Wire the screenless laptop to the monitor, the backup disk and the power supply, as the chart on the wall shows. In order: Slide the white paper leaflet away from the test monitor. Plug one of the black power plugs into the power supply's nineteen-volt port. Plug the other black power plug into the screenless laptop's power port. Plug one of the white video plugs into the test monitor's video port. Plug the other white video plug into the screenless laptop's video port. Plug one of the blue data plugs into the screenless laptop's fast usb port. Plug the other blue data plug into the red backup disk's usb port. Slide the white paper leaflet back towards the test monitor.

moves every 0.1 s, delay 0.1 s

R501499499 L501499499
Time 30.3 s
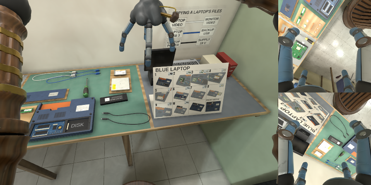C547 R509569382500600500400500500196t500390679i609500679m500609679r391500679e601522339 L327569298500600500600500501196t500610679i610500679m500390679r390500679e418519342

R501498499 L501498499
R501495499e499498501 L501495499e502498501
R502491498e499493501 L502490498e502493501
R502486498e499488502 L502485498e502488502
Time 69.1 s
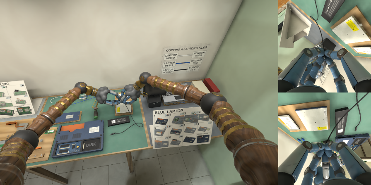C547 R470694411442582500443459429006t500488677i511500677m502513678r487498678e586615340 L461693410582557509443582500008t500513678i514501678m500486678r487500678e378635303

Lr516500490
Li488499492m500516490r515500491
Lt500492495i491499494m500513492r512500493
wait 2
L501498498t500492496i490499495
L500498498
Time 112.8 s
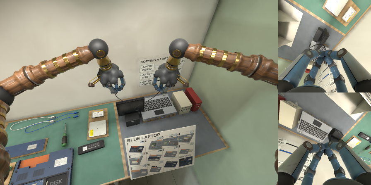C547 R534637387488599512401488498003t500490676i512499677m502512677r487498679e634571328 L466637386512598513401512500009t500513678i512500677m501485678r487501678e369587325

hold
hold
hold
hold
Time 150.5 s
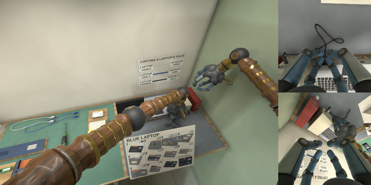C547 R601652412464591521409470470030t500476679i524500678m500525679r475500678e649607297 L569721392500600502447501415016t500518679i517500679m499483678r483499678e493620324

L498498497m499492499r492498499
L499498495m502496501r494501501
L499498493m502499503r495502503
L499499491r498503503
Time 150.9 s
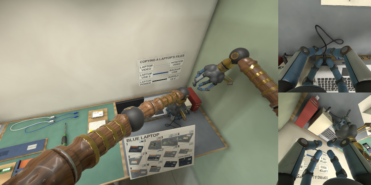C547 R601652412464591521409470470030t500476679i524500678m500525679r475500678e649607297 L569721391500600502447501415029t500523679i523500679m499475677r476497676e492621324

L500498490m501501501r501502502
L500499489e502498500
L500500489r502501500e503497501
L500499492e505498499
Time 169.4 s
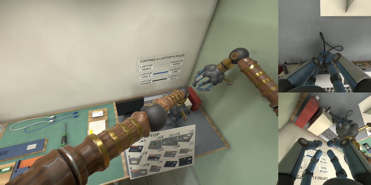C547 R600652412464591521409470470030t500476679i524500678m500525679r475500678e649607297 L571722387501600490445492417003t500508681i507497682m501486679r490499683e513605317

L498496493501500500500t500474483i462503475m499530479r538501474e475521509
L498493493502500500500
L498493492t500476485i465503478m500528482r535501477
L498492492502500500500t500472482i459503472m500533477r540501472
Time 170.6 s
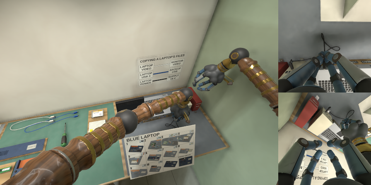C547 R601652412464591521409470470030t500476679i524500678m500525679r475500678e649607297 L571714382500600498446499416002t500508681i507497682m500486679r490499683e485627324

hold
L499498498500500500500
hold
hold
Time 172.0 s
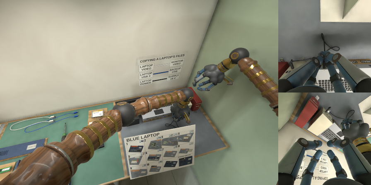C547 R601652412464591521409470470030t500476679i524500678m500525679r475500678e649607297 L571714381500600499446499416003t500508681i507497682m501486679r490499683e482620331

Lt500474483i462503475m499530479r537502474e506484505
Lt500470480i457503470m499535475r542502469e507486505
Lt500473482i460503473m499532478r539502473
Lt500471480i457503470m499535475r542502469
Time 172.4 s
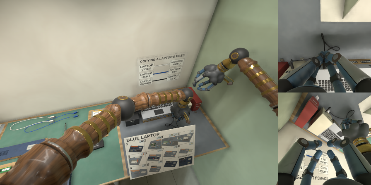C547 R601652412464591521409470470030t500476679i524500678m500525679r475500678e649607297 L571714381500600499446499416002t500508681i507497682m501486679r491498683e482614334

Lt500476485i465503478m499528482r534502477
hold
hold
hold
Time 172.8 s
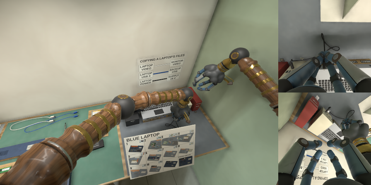C547 R601652412464591521409470470030t500476679i524500678m500525679r475500678e649607297 L571714381500600499446499416003t500508681i507497682m500486679r490498683e481613334

R499501498
R499505498e498506503 L498498499e504501501
R499509499e498511503 Le501505503
R498512499e498514504 L498498499e500508503
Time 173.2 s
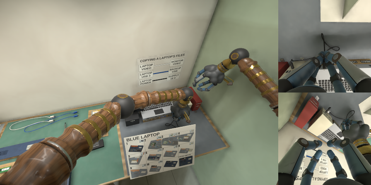C547 R601652412464591521409470470030t500476679i524500678m500525679r475500678e649607297 L571712381500600499446499416003t500508681i507497682m500486679r490498683e481612335

R498514499e498515503 Le501509503
R499517499e498518503 Le501510503
R499518499e498519503 Le501511503
R499518498e498519503 L499498499e501511503
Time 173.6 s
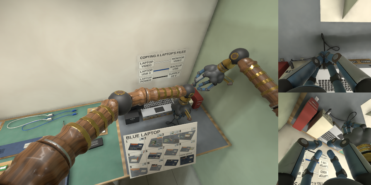C547 R601652412464591521409470470030t500476679i524500678m500525679r475500678e649606297 L571705381500600499446499416003t500508681i507497682m500486679r490498683e478609337

R499517498e499519503 Le502511503
R499516499e499519503 Le502511503
R499514499e498516504 Le502510502
R499512499e498513503 L499499499e503508501
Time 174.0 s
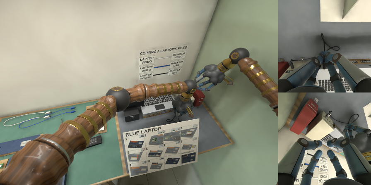C547 R601652412463591521409470470030t500476679i524500678m500525679r475500678e649606297 L571696381500600499446499416003t500508681i507497682m500486679r490498683e476605340

R499509499e498510503 Le504505500
R499505498
hold
hold
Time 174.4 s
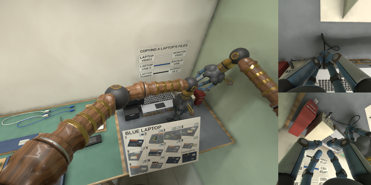C547 R601652412464591521409470470030t500476679i524500678m500525679r475500678e649607297 L571693381500600499446499416003t500508681i507497682m500486679r490498683e475605341

R498500499
hold
hold
L498503500498500499500
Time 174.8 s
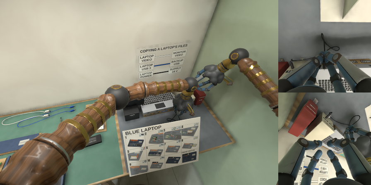C547 R601652412464591521409470470030t500476679i524500678m500525679r475500678e649608297 L571693381500600499446499416003t500508681i507497682m500486679r490498683e475605341

L498507501496500499500
L497512503495500498500
L497514504494500498500
L497512504494500498500
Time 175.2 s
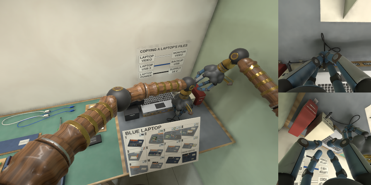C547 R601652412464591521409470470030t500476679i524500678m500525679r475500678e649608297 L570697382502600492446494416003t500508681i507497682m500486679r490498683e477606340

L499508503496500498500
L498504501498500499500
hold
hold
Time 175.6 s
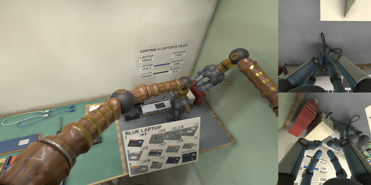C547 R601652412464591521409470470030t500476679i524500678m500525679r475500678e649608297 L570701383504599486446490417003t500508681i507497682m500486679r490498683e481608337

hold
hold
L498497501499499500500
L498496504498499500500
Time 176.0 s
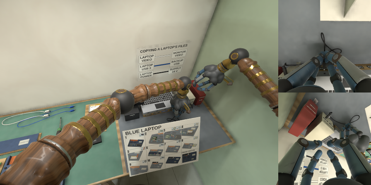C547 R601652412464591521409470470030t500476679i524500678m500525679r475500678e649608297 L570701384504599486446490416003t500508681i507497682m500486679r490498683e481608337

L497495505498499500500
L497495504498500499500
L497497503499500499500
L497501502
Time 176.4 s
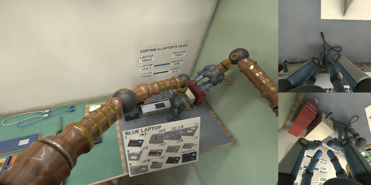C547 R601652412464591521409470470030t500476679i524500678m500525679r475500678e649608297 L570699386505598483447488416003t500508681i507497682m500486679r490498683e484606337

L498502501
L498502501
L498502501
L497502501
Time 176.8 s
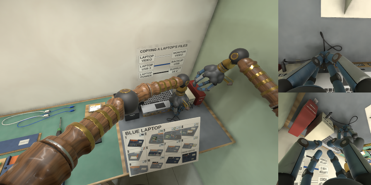C547 R601652412464591521409470470030t500476679i524500678m500525679r475500678e649608297 L569701388505598483447488416003t500508681i507497682m500486679r490498683e486606336

L497500501
L497498503
L497497503t500472482i459503472m499533477r540501472
L497496502t500468478i454503466m499538472r545501466
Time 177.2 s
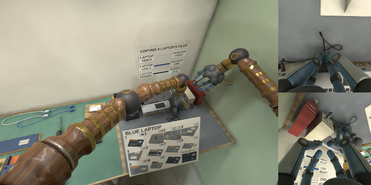C547 R601652412464591521409470470030t500476679i524500678m500525679r475500678e649608297 L569701389505598482447488416003t500508681i507497682m501486679r491499683e487606336

Lt500465474i449503459m499542466r550501459
Lt500461470i444503453m499546460r554501453
Lt500458467i440503446m499549455r557501447
Lt500457465i439503443m499551452r559501443
hold
L497497503
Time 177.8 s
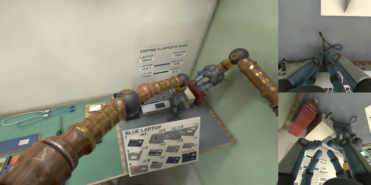C547 R601652412464591521409470470030t500476679i524500678m500525679r475500678e649608297 L569701389505598482447488416001t500507681i507497682m501486679r491498682e487605336

L496497504
L495497505
L495497506
L495497507
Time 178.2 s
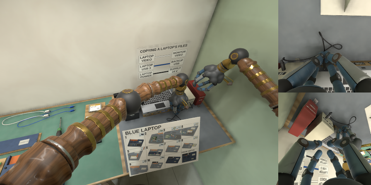C547 R601652412464591521409470470030t500476679i524500678m500525679r475500678e649608297 L569701390505598482447487416001t500507681i507497682m501487679r491499682e488605336

L494497507
L494497508
L495497507
hold
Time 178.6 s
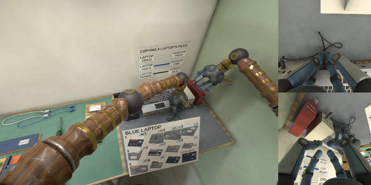C547 R600652412464591521409470470030t500476679i524500678m500525679r475500678e649608298 L569701391505598482446487417001t500507681i507497682m501487679r491499682e490604335

hold
hold
hold
L495496503
L496497501
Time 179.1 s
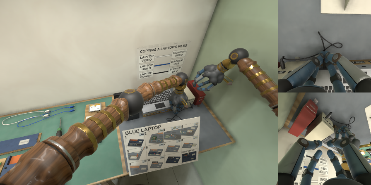C547 R600652412464591521409470470030t500476679i524500678m500525679r475500678e649608298 L569701391505598482447487416001t500507681i507497682m501487679r491499682e491604335

L497497499
L498497497
L498498496
L498498495
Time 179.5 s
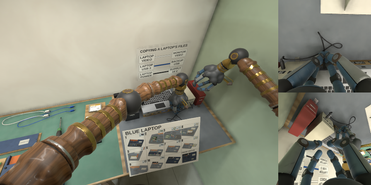C547 R601652412464591521409470470030t500476679i524500678m500525679r475500678e649608297 L569701390505598482447488416001t500507681i507497682m500487679r491498682e488605335

Lt500459468i441503447m500548456r556502448
R499498498 L499498496t500464473i447503457m500543464r551502457
Lt500462471i445503453m500545461r553502453
Lt500459467i441503446m500549455r557502447
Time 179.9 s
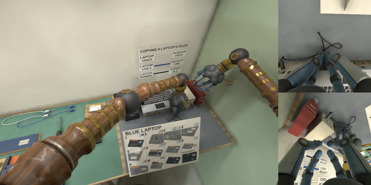C547 R601652412464591521409470470030t500476679i524500678m500525679r475500678e649608296 L569701389505598483447488416001t500507681i507497682m500486679r491498682e487605335

L499498496500500500500t500457465i439503443m500551452r559502443
Lt500458466i440503445m500550453r558502445
L499498497t500472479i454503463m500539468r544502463
L498498499t500496491i486503486m500512489r512502486
Lt500515498i517503498m500491499r484502499
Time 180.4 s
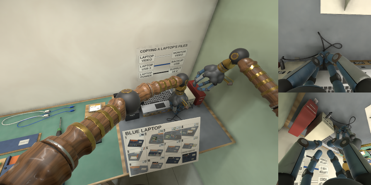C547 R601652412464591521409470470030t500476679i524500678m500525679r475500678e649608296 L569701390504598483447488416001t500507681i507497682m500486679r491498682e488605335

L498498498t500520501i524503500m500487501r480501499
L498497497t500514501i523502497m499486503r482501498
L499498495i510501499m499492502r491500499
L498499494i500500499m500498501r493499500
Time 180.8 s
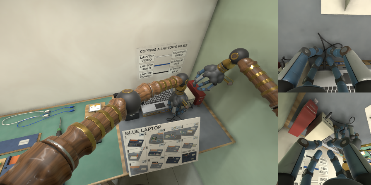C547 R601652412464591521409470470030t500476679i524500678m500525679r475500678e649608297 L569700390505598483447488416030t500525680i525500680m500476678r478501678e488605335

L498499493m500501500
L499499493r496499501
L500499494r500499501
L499498495r503500501
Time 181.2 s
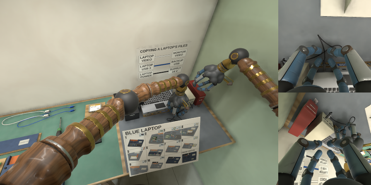C547 R601652412464591521409470470030t500476679i524500678m500525679r475500678e649608297 L569701388505598483447488416032t500526679i526500679m500474679r471500678e486606336

hold
L498499498r503500500
hold
Rt500499500i501500500m500501500 L498497498
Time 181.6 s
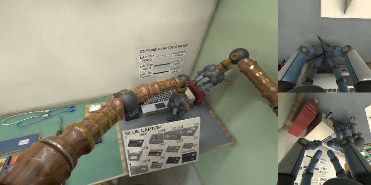C547 R601652412464591521409470470030t500476679i524500678m500525679r475500678e649608297 L569701387505598483447488416032t500526679i525500679m500474679r474500679e485607336

L498489498
L498479498
L498469497e495486510
L497462497
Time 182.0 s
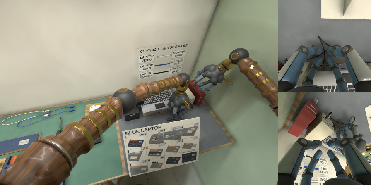C547 R601652412463591521409470470031t500475679i525500678m500525679r475500678e649608297 L569696387505598483447488416032t500526679i525500679m500474679r475500679e483606337

L489458498501503499500
L479457499501506498500
L463460501503510498500
R497498499 L452462502504514497500e445490516
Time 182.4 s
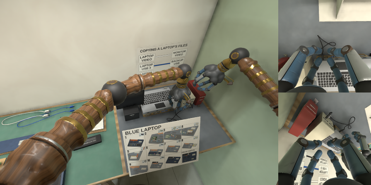C547 R601652412463591521409470470032t500475679i525500678m500526679r475500678e649607297 L565679386505599485443491418032t500526679i525500679m500475679r475500679e470600344

R486496502499502499500 L445463502504517497500e440488513
R472493505498503497500 L442463503505518497500e441489509
R454489509497505496500 L441463503505518498500e442490504
R441485512496506495500 L440463503505517498500e444488501
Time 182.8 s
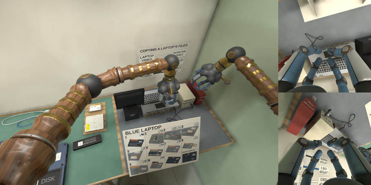C547 R595651413466592520408471473032t500475679i525500678m500526679r475500678e648606300 L543663388508599493425501433032t500526679i525500679m500475679r475500679e442596350

R434484510495507494500 L440465503505517498500e445486498
R433484505495508493500 L438467504505518499500e445486494
R437484490496507494500 L436473503505517500500e445489490
R443484473497506495500 L434480503505516500500e444493485
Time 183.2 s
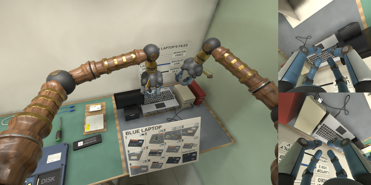C547 R569645417476596517404478485032t500475679i525500678m500526679r475500678e638599317 L518648390510600500411509456032t500526679i525500679m500475679r475500679e415591348

R447484461497506496500 L431485503505515501500r498504501e445495481
R448484457497505496500 L430487504505515500500r498506501e443494476
R457487462497504496500 L430488504505515500500r499502500
R467491470497503497500 L432488504505514501500
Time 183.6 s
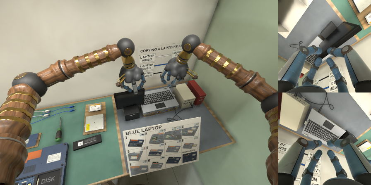C547 R546638403484598515401485495032t500475679i525500678m500526679r475500678e632595325 L489641392511599507403512479032t500526679i525500679m500475679r475498679e390588339

R482495483 L443490504505512501500
R495498494 L457492503504510501500e470495479
R501499498 L477495501502506501500
L493497499
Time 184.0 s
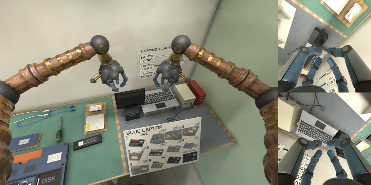C547 R538636395488598513401488498032t500475679i525500678m500526679r475500678e629594328 L465636394513598512401513499032t500526679i525500679m500475679r475500679e372586327

hold
R501499499500501500500
R500499499
R500499499500500500500
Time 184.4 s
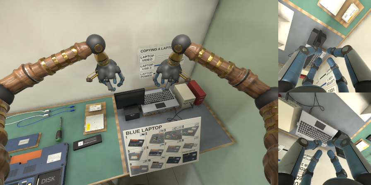C547 R537636394488598513401488499032t500475679i525500678m500526679r475500678e629594328 L462636394513598512401513500032t500526679i525500679m500475679r475500679e369586326

hold
hold
hold
L501500499
R501500498 L502500499
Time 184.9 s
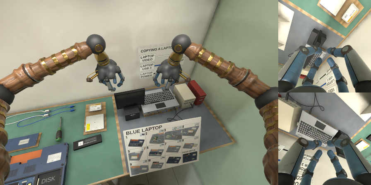C547 R538636395488598512401488499032t500475679i525500678m500526679r475500678e629594328 L462636394512598512401512500032t500526679i525500679m500475679r475500679e370586326

hold
R501499499
L500499499
hold
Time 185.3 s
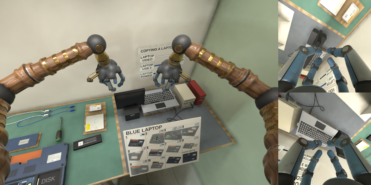C547 R538636394488598512401488499032t500475679i525500678m500526679r475500678e629594328 L463636394512598512401512500032t500526679i525500679m500475679r475500679e370586326

B500501500
B498507502
B495517505
B493529507
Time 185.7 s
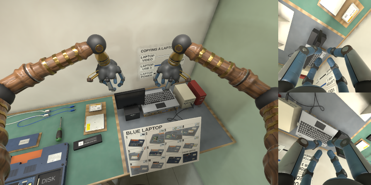C547 R538636394487598512401487499032t500475679i525500678m500526679r475500678e628594327 L463636394512599512401512500032t500526679i525500679m500475679r475500679e369586326

B490540510
B487549513
B485555515
B485559515
